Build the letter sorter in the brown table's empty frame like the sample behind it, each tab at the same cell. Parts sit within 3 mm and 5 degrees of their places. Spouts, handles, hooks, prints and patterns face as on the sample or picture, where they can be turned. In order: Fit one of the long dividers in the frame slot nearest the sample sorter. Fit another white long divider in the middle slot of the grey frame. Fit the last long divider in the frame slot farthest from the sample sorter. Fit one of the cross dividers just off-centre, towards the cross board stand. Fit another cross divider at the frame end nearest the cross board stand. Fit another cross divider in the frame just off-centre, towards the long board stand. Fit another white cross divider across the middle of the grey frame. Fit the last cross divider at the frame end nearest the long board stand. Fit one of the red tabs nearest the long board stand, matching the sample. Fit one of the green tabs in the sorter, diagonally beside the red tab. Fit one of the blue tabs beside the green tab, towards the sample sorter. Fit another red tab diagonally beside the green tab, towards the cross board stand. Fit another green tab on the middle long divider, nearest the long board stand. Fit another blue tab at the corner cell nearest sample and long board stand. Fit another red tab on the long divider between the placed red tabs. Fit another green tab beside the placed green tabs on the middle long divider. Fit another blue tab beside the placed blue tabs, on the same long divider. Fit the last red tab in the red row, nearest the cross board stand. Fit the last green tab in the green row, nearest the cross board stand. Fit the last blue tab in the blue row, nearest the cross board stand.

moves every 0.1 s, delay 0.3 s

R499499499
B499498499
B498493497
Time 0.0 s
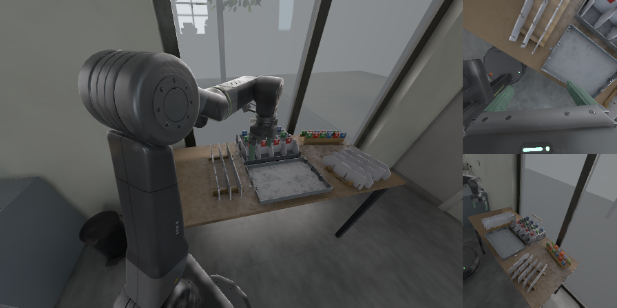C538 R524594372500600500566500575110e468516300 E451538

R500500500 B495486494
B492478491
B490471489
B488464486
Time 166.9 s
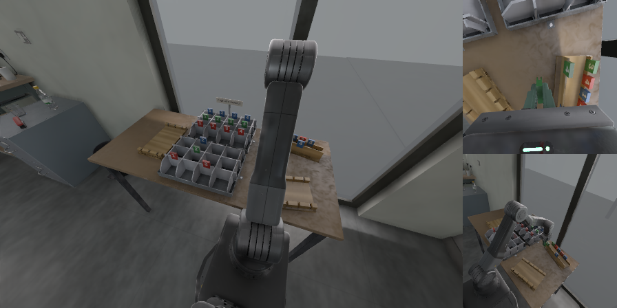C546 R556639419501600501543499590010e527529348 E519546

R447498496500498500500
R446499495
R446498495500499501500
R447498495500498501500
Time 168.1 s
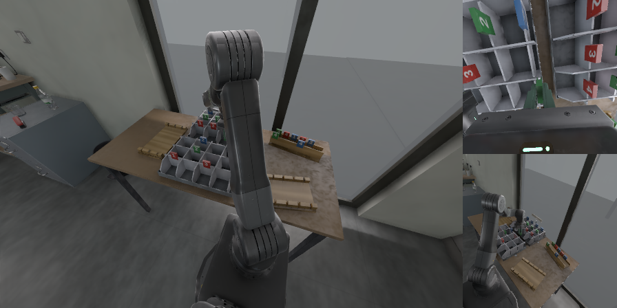C546 R486637414500600500537499593010e496524340 E519546

R448498495500498501500
R448498495
R447498495500499500500
R447499495500498500500
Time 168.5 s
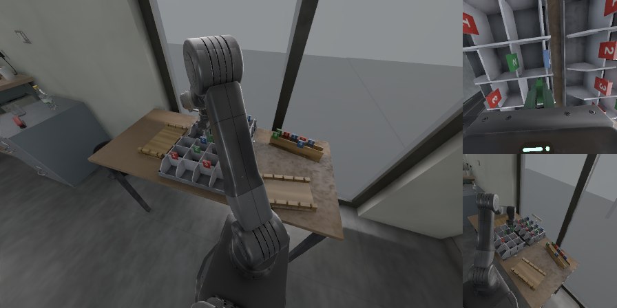C546 R463637413500600500534500594010e486526339 E519546

R448501495500498501500
R454506495
R462509497500499501500
R478511498
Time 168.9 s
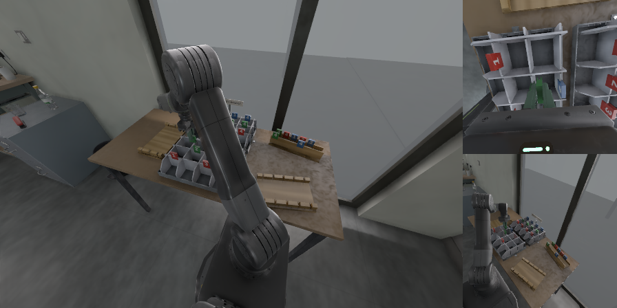C546 R440637411501600500532500595010e475530338 E519546

R492511498
R500506499
hold
hold
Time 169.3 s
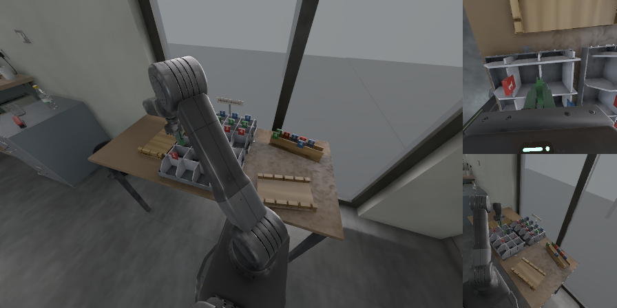C546 R426641410500600500531500595010e467536340 E519546

hold
hold
R501500499
R503500499
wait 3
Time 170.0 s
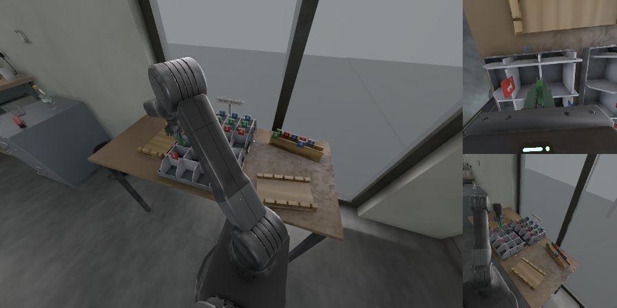C546 R426642410500600500531500595010e466536340 E519546

R501503500501500500500
R502507501
R502508501
R501507501
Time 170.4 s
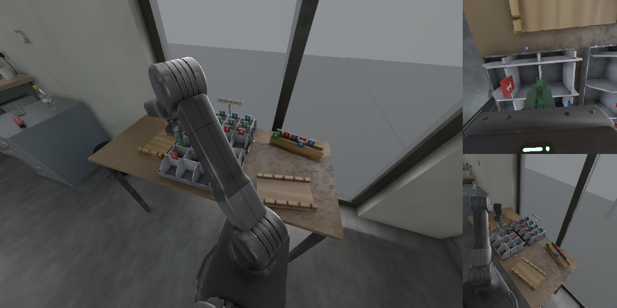C546 R426643410500600500531500595010e466536340 E519546

R501507500
R501508499
R501510499
R501510499
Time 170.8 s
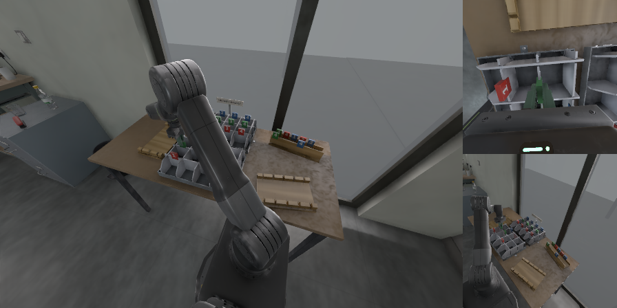C546 R427646410500600501531499595010e465538341 E519546

R501506499
hold
R501504499500500500500
hold
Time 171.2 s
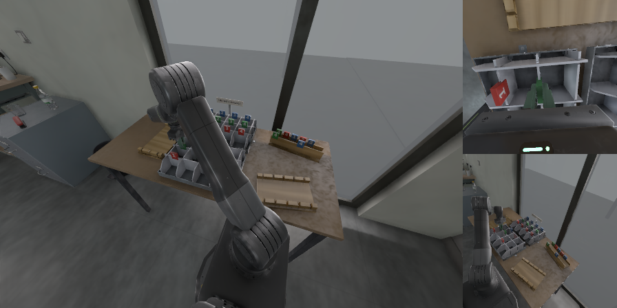C546 R427649411500600501531499595010e464539343 E519546

R501499500
hold
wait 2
R500500499500500500521
hold
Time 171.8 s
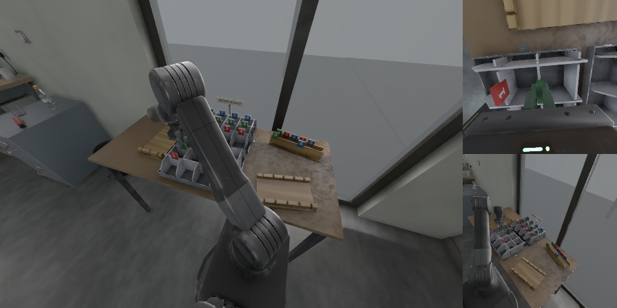C546 R427649411500600501531499595010e464539343 E519546

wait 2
R501498499
R501494499
R501488499
R502474499
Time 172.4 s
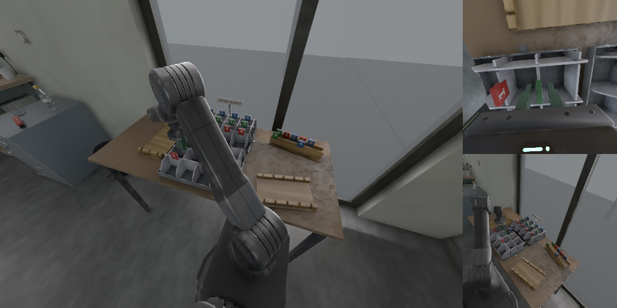C546 R427650410500600500531500595031e464539343 E519546

R504460499
R520464503500501500500
R539480507
R550494509500502500500
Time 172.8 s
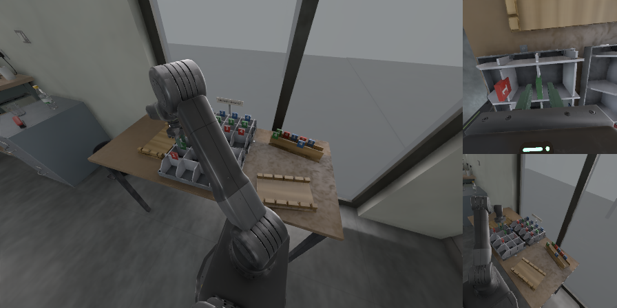C546 R427644410500600500531500595031e466537341 E519546

R552500510
R553503510500502500500
R553503510500502500500
R553503509500502499500
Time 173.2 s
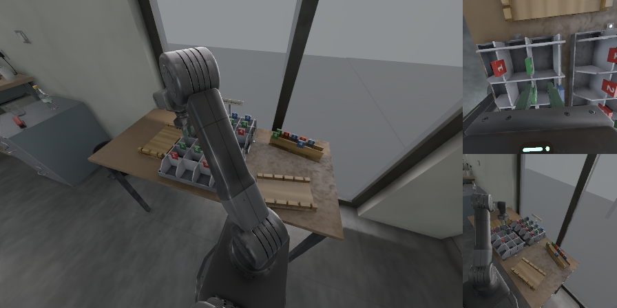C546 R441634413500600500533500594031e475531339 E519546

R553503510500502499500
R553503510501502500500
R553503510501502500500
R553503509
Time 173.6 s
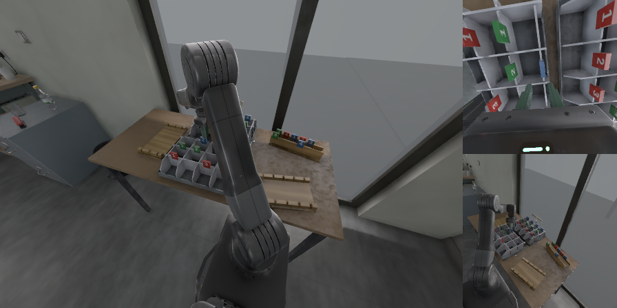C546 R464636418500600500536500593031e485528342 E519546

R553503510500502499500
R553503510
R553503509500502500500
R553502509500502500500
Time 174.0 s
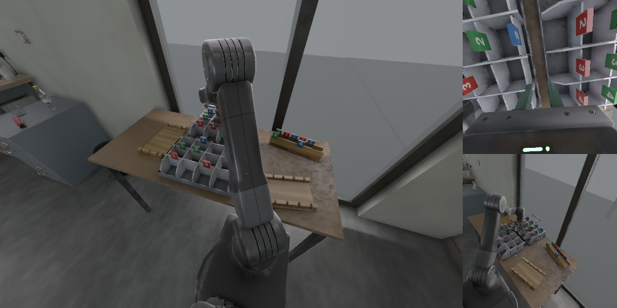C546 R487637423500600501538499593031e495528345 E519546

R553502509500502500500
R553503509500502500500
R553503510501502499500
R553503510501502499500
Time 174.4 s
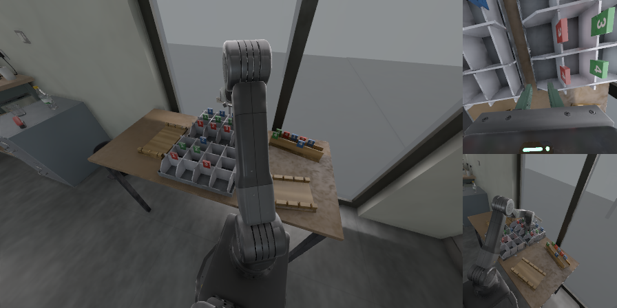C546 R510639427500600500541500591031e505529350 E519546

R553503509500502500500
R553503510500502500500
R552503510500502499500
R552503509500502499500
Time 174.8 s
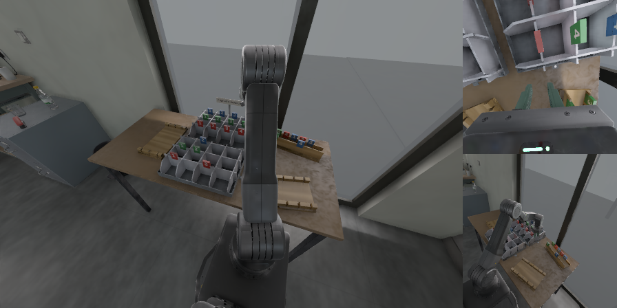C546 R533641432500600501544499590031e515533355 E519546

R553503509501502500500
R553503510501502500500
R552503510500502500500
R552503510500502499500
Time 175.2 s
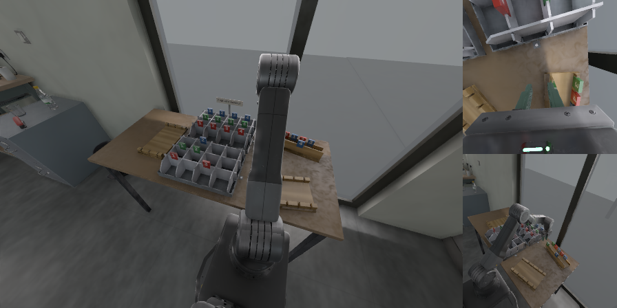C546 R555642437500600500546500589031e526539360 E519546

R552503510500502499500
R548505509
R541508507501501500500
R527509504
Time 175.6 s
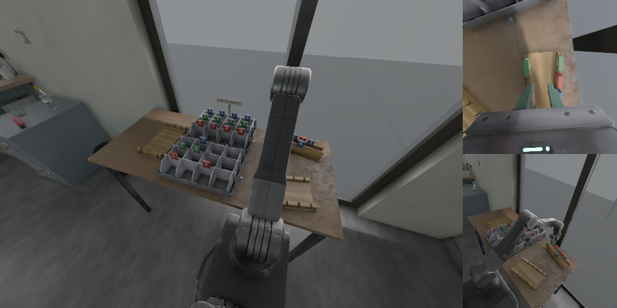C546 R578644441500600500549500587031e539548366 E519546

R513509502500501499500
R504506501
hold
hold
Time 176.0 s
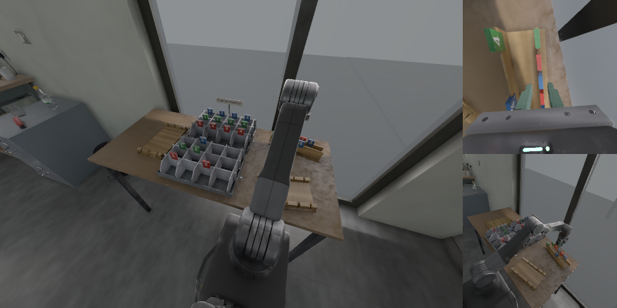C546 R596647445500600501550499586031e548559370 E519546

hold
hold
hold
R498499499
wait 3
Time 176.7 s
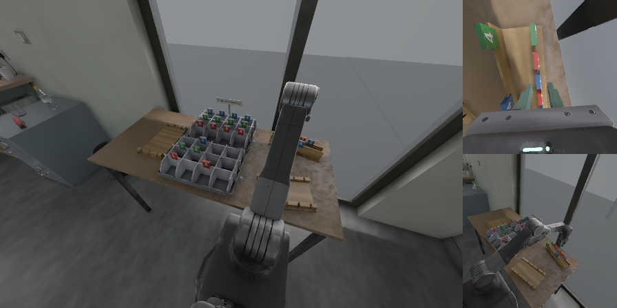C546 R597649445501600500551499586031e549561371 E519546

R499506498
R499514497
R499522497
R499525497
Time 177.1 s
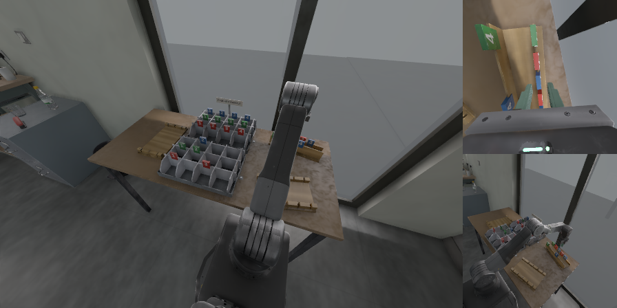C546 R597649445501600500551499586031e549560371 E519546

R499522498
R499516499
R499509499
hold
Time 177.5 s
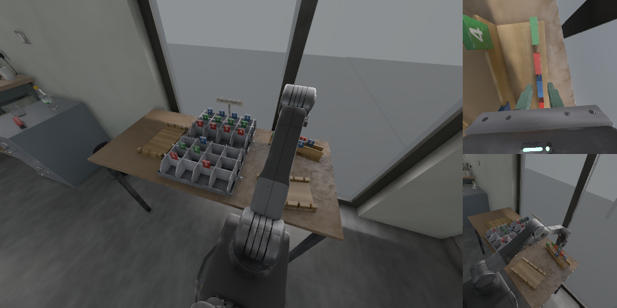C546 R596659444501600500551500586031e549563372 E519546

hold
R500498500500499500469
hold
hold
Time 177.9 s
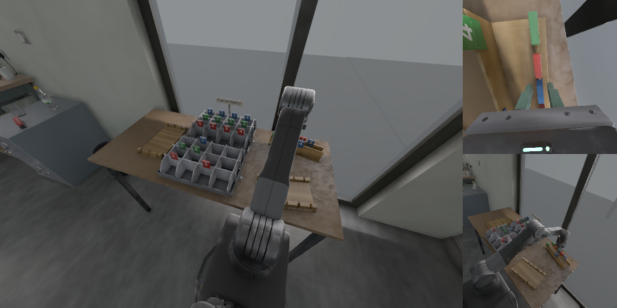C546 R596663444501600500551499586031e550565373 E519546

hold
hold
hold
hold
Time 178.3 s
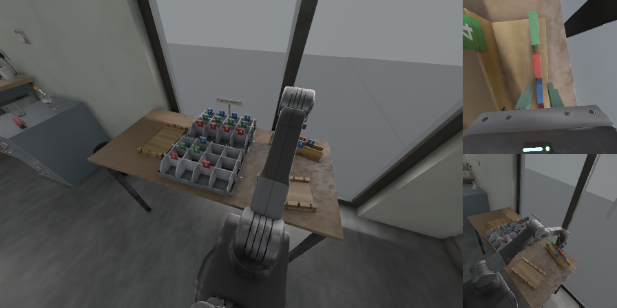C546 R596663444500600500550500587023e550565373 E519546

hold
R499492499
R499483499
R499471498501500500500
R498462498
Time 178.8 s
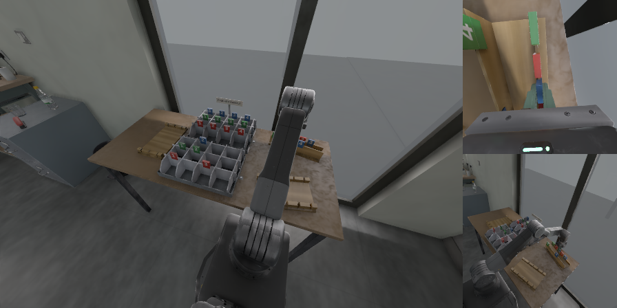C546 R596662444500600500550500586010e550565373 E519546

R493455498
R483454498
R468464496500499500500
R454477495499498500500
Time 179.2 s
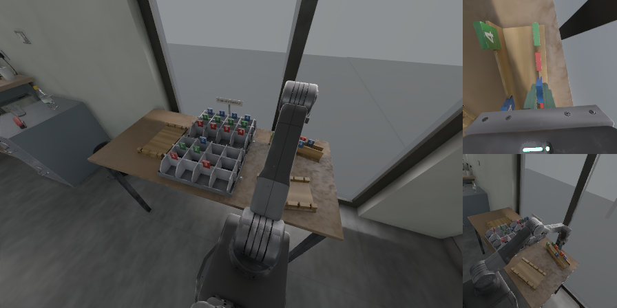C546 R596649444500600501550499586010e549560370 E519546

R447488495499498500500
R446494494500497500500
R446498494
R446498494500498501500
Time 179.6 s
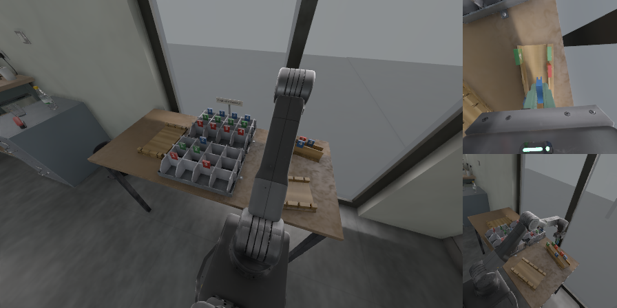C546 R581636443501600501549499587010e540548365 E519546

R446499494500498501500
R446499494500498500500
R446499494500498500500
R446499494500498500500
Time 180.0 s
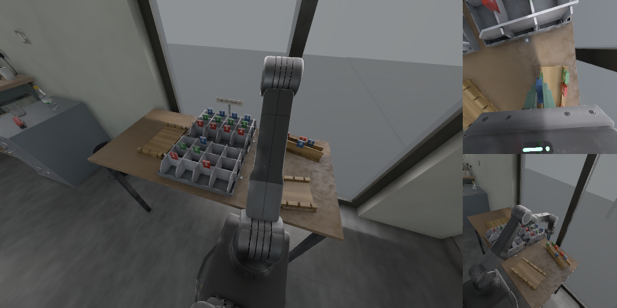C546 R557635440500600501546499589010e528540361 E519546

R446499493500498501500
R446499494500498501500
R446499494500498500500
R446499494500498500500
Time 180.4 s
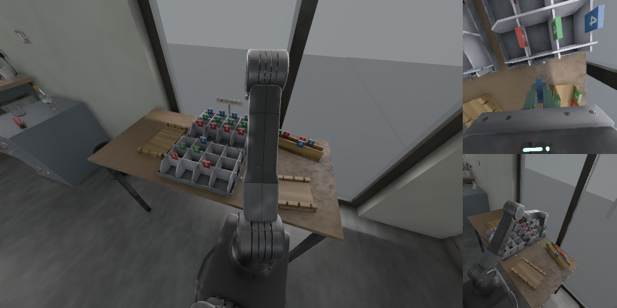C546 R533635438501600501543499590010e517535357 E519546

R446499494500498501500
R447499494500498501500
R447499494500498500500
R447498494500498500500
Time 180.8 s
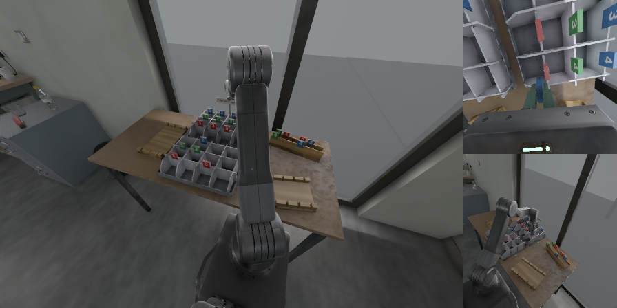C546 R510635436501600501541499591010e506533354 E519546

R447499494500497500500
R447499493
R447499493500498501500
R447499494500498501500
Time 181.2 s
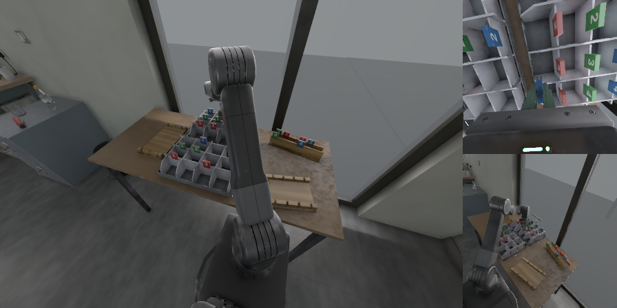C546 R486635434501600501538499593010e495533352 E519546

R447499494500498501500
R446499494500498500500
R446501493500498500500
R448505494500498501500
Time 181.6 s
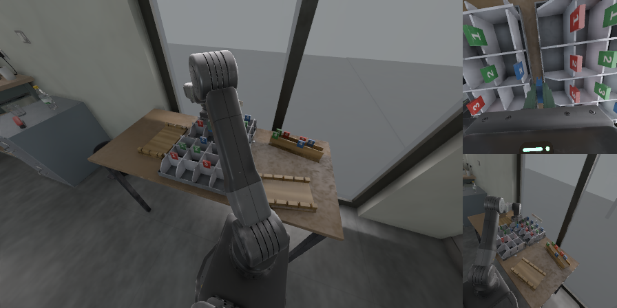C546 R463635431501600500535499594010e485535350 E519546

R456511495500498501500
R466516495
R481517497
R494512498
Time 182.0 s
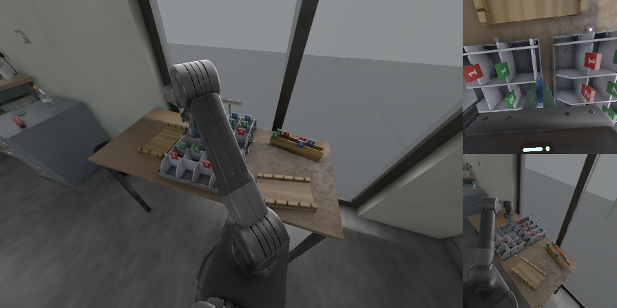C546 R440636429501600500532500595010e473540350 E519546

R500506499
R501501499
hold
hold
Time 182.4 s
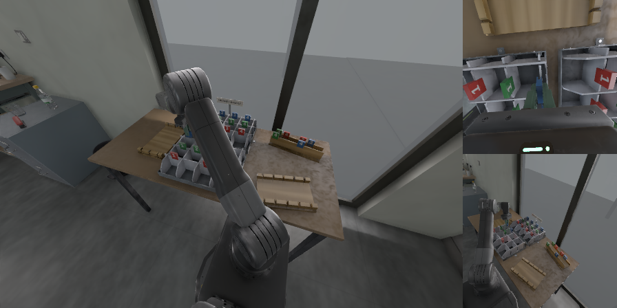C546 R433643428500600500531500595010e467545351 E519546

hold
hold
hold
R502498499
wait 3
R500502500
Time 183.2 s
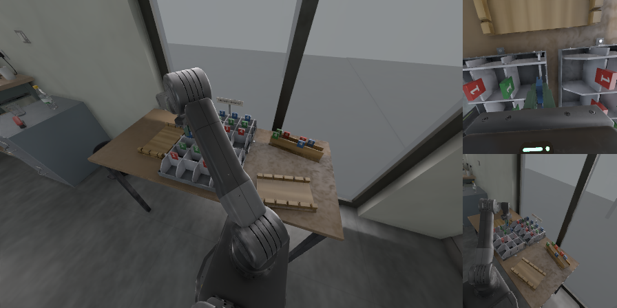C546 R433643428500600500531500595010e467545352 E519546

R500505501
R501506501
R501507500
R501508499
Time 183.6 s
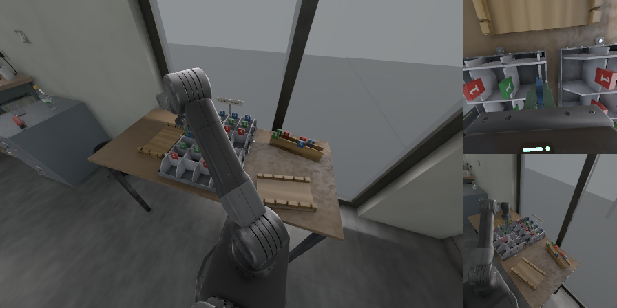C546 R433644429500600500531500595010e467545352 E519546

R501509499
R501509499
R500509499
R500506498
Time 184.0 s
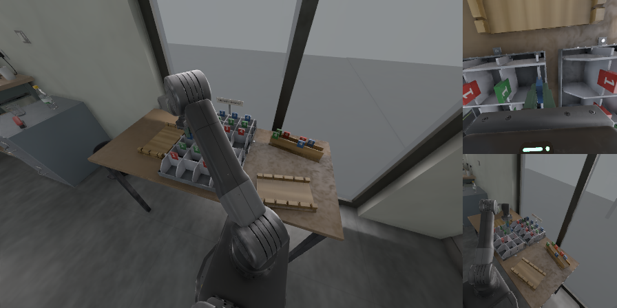C546 R433647429500600500531500595010e467547353 E519546

hold
hold
R501503499
R501499499
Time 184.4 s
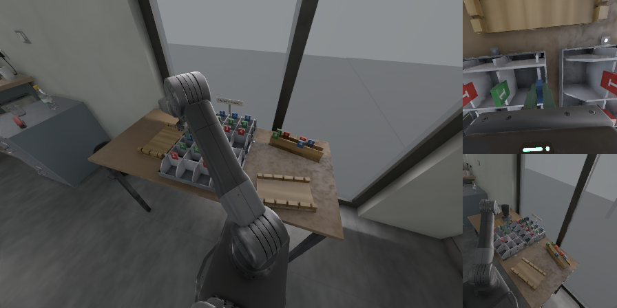C546 R433650429500600500531499595010e466548354 E519546

hold
hold
hold
R500499499500500500521
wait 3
R501499499
hold
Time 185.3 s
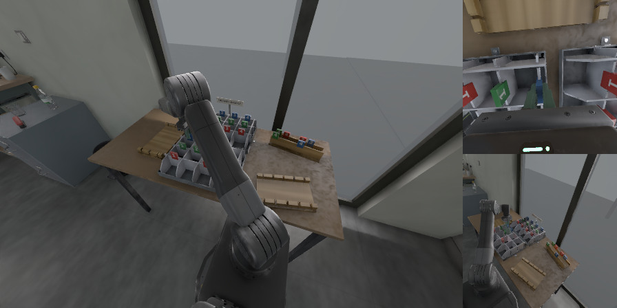C546 R433650429500600500531500595010e466548354 E519546

hold
R501494499
R501487498
R500472498
R501458499
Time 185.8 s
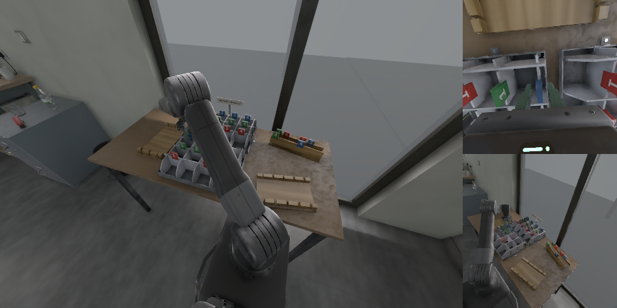C546 R433650429500600500531500595031e466548354 E519546

R516461500
R536473501
R549488501500501500500
R553498502500502500500
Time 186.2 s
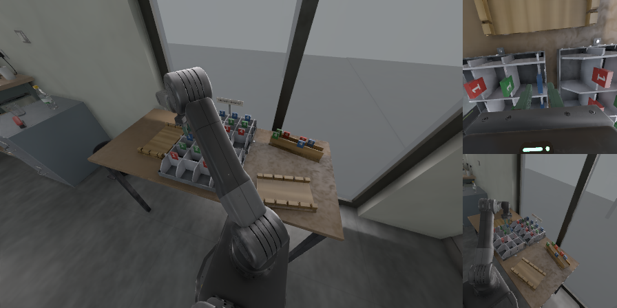C546 R433639429500600500531500595031e468544351 E519546

R554503502500502500500
R555504502500502500500
R555504502500502500500
R555504502500502500500
